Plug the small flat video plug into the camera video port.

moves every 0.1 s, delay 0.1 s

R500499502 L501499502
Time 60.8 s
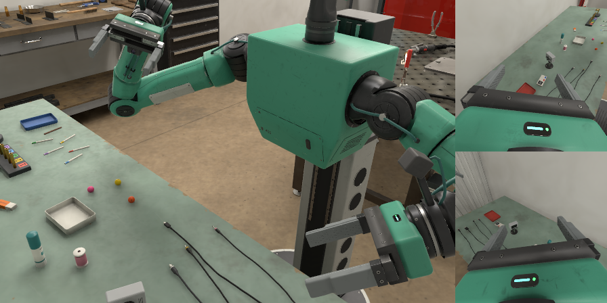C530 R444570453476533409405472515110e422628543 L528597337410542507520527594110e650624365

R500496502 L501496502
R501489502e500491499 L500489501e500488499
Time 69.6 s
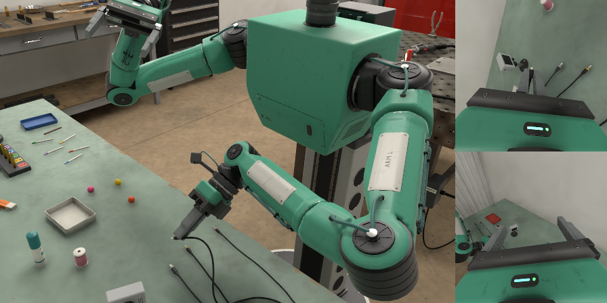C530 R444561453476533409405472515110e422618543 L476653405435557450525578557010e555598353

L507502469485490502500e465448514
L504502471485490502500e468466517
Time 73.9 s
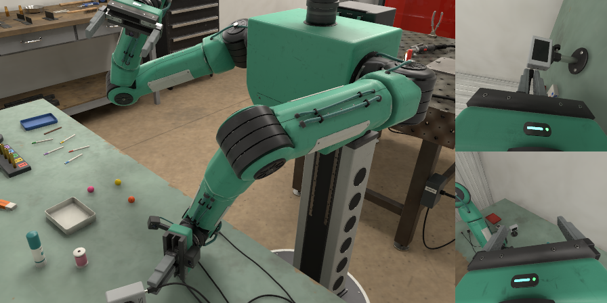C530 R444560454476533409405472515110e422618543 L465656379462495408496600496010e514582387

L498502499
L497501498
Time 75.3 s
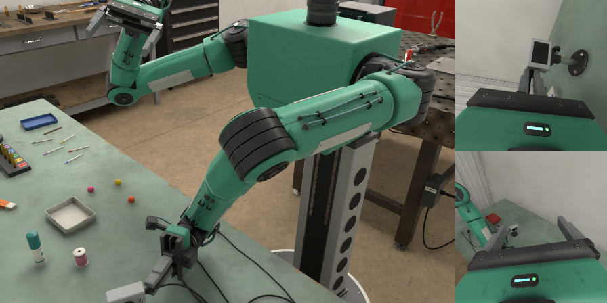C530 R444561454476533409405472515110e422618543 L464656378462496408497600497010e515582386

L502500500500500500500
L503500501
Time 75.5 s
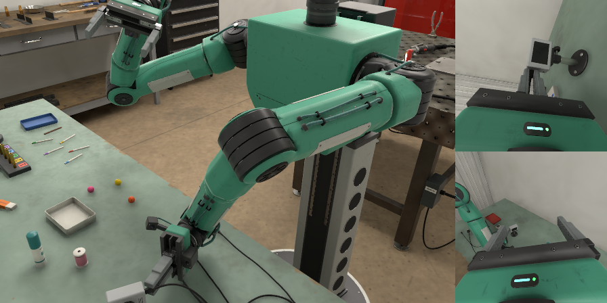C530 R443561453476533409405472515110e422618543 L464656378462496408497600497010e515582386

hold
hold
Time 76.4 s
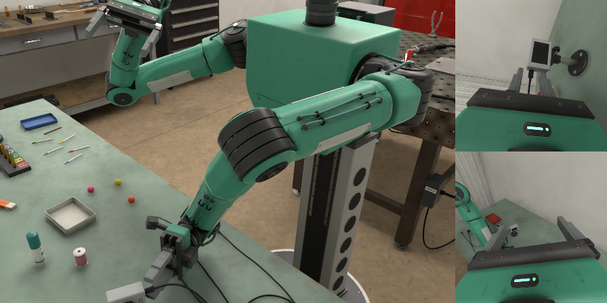C530 R444561454476533409405472515110e422618543 L464656379461497408497600497035e515582385

L509496519e492499512
L512490528e483483527
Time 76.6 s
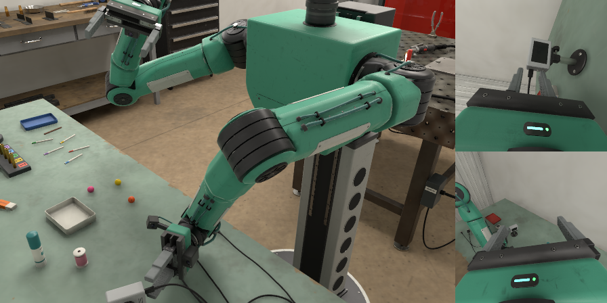C530 R444561453476533409405472515110e422618543 L465656383461497408497600498035e513582387

L510488525501499500500e483480529
L505492512
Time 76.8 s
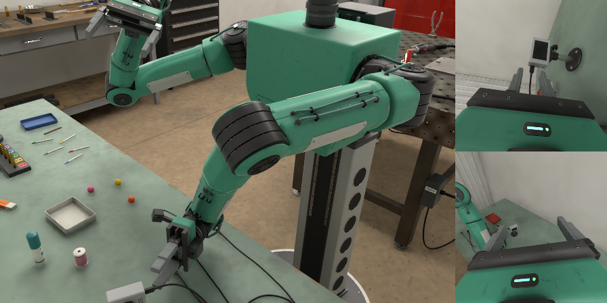C530 R443560453476533409405472515110e422618543 L467654388461497408497600498035e509577394

hold
L501500498500500500500
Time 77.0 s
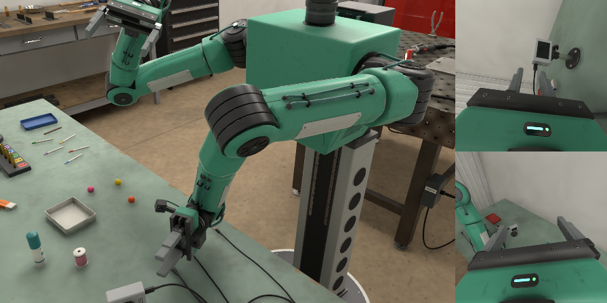C530 R443561454476533409405472515110e422618543 L468653390462497408497600498035e509576395

L501499499
hold
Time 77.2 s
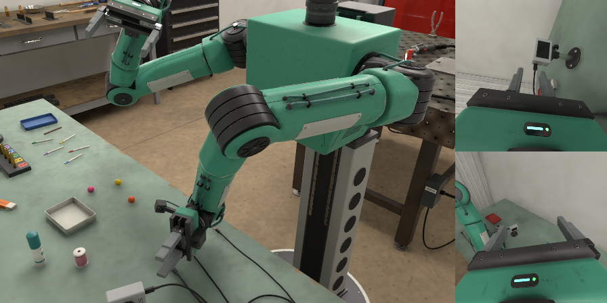C530 R444561453476533409405472515110e422618543 L468653389462498408497600498035e509576395

hold
L501499501
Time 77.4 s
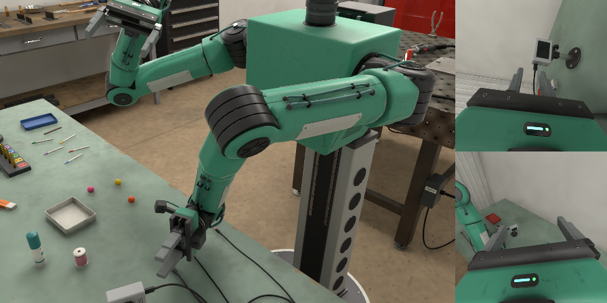C530 R443561454476533409405472515110e422618543 L468653389462497408497600498035e509576395

L501499501
hold
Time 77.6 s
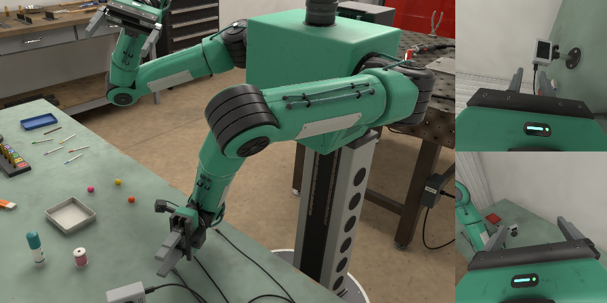C530 R443561454476533409405472515110e422618543 L467653390462497408497600498035e509576395

L501499500
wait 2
L501491505503502499500
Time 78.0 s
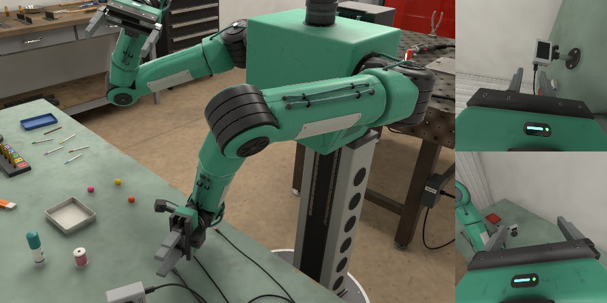C530 R443561454476533409405472515110e422618543 L467653390462498408497600498035e509576395

L500482511507504497500
L500473516511507494500
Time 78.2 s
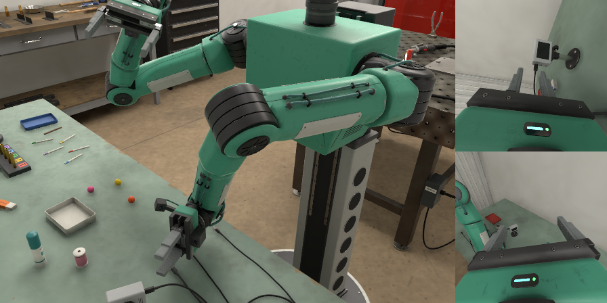C530 R443561453476533409405472515110e422618543 L467650391460501409499600502035e510571394

L500469519514508493500
L501472517512507495500
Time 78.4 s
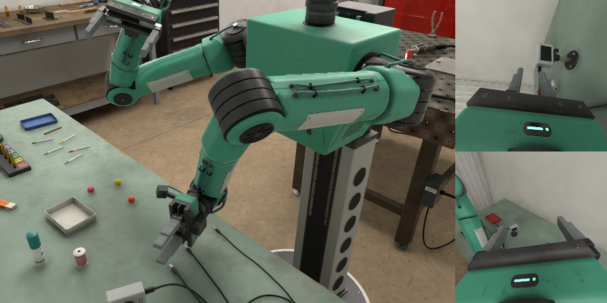C530 R444561454476533409405472515110e422618543 L467642396454515413506599514035e514561392

L501480513508505496500
L500490506504502498500
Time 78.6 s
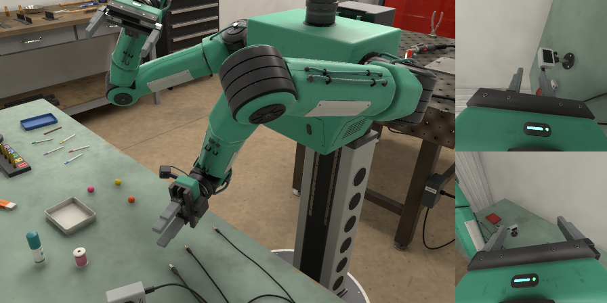C530 R444561454476533409405472515110e422618543 L467638399451522416510598520035e517555390

hold
L501499500
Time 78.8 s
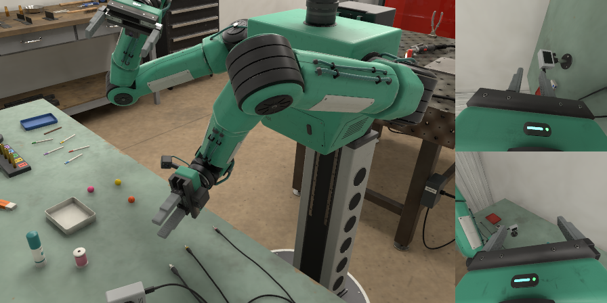C530 R443561454476533409405472515110e422618543 L467637400451523416510597521035e517554390

hold
hold
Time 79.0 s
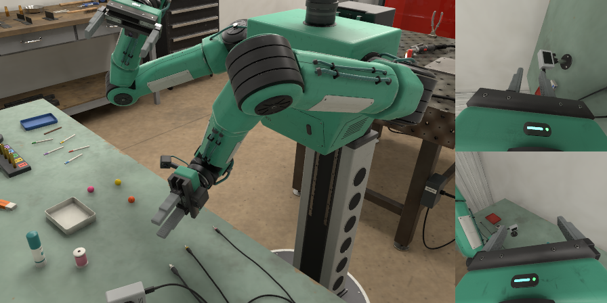C530 R443561454476533409405472515110e422618543 L467637400451523416510597521035e517554390

hold
L502500499
L502500498
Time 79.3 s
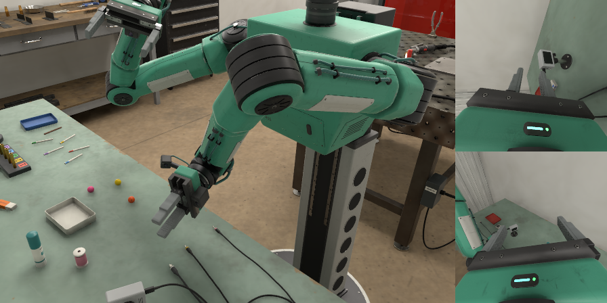C530 R444561454476533409405472515110e422618543 L467637399451523416510597521035e517554390

hold
hold
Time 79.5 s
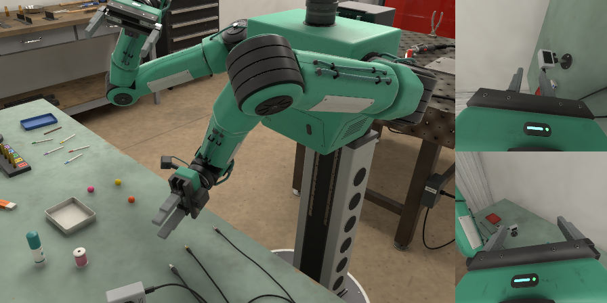C530 R443561454476533409405472515110e422618543 L467638399451523416510597521035e517554390

hold
hold
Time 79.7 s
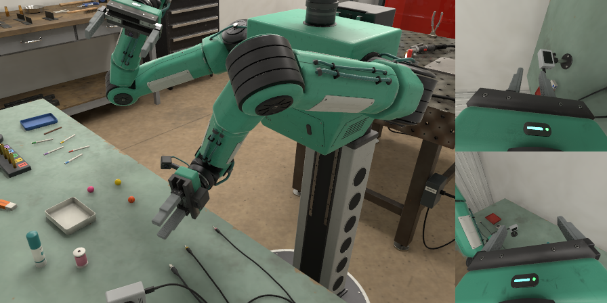C530 R444561454476533409405472515110e422618543 L467637399451523416510597521035e517554390

hold
hold
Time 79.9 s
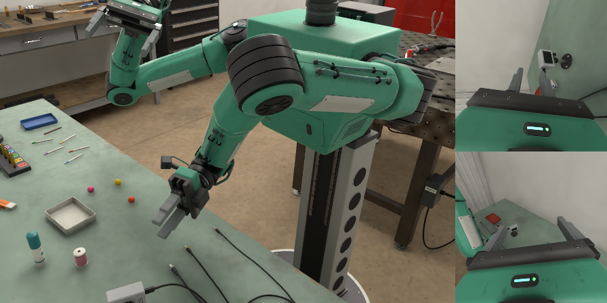C530 R443561454476533409405472515110e422618543 L467637399451523416510597521035e517554390

hold
hold
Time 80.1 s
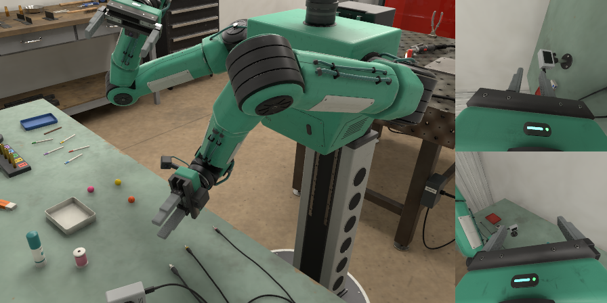C530 R443561454476533409405472515110e422618543 L467637399451523416510597521035e517554390

done
